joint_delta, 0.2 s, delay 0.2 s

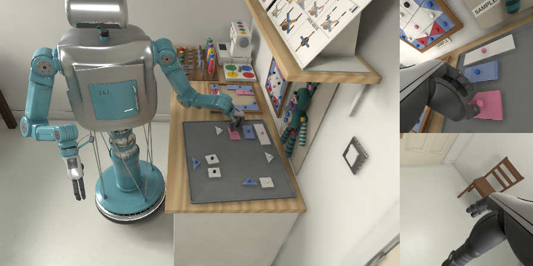R joints 12 26 -26 128 5 -88 36, 422 -185 46, 0 0 -100, 100 0 0, 96, tips 15 -12 123, 21 106 124, 4 106 125. L joints -3 21 34 119 -15 -115 73, 249 563 54, 0 0 -100, 39 -92 0, 28, tips 15 -25 125, 24 -68 125, 6 -68 126. Torso joints 312. Base. Camera 1211 4 986, -69 26 -67, 30 95 6

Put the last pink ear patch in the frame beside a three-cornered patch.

L503494493492497511506501t500500500i500500500m500500500 B500500500
